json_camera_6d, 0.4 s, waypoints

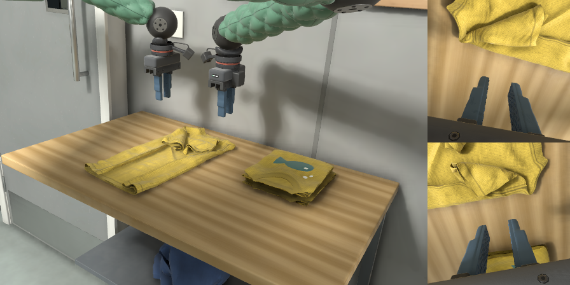R 32 -87 1095, -4 92 39, 56 -30 77, 26. L -153 -144 1207, -3 92 39, -56 31 -77, 26. Base. Camera 1283, 5 -93 -37
{"right": {"position": [0.032, -0.087, 1.095], "rotation": [-0.828, -0.247, 0.504, 0.560, -0.305, 0.771], "gripper": 0.026}, "left": {"position": [-0.153, -0.144, 1.207], "rotation": [0.826, 0.248, -0.506, -0.563, 0.309, -0.767], "gripper": 0.026}, "base": [0.000, 0.000, 0.000]}

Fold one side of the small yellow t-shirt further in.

{"right": {"position": [0.018, -0.089, 1.065], "rotation": [-0.828, -0.249, 0.503, 0.559, -0.285, 0.779], "gripper": 0.026}, "left": {"position": [-0.176, -0.149, 1.181], "rotation": [0.826, 0.249, -0.505, -0.561, 0.289, -0.776], "gripper": 0.026}, "base": [0.000, 0.000, 0.000]}
